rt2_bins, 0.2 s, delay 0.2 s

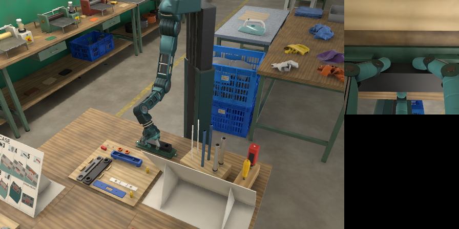R 318 297 43, -17 -11 -98, 17 -98 8, 48, tips 0 -30 151, 26 15 151, -32 18 153. Base. Camera 703 1496 1166, -31 -75 -59, -92 40 -2

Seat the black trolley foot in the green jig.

0 128 129 127 136 119 128 198 128 128 128 128 128 128 128 128 128 128 128 128
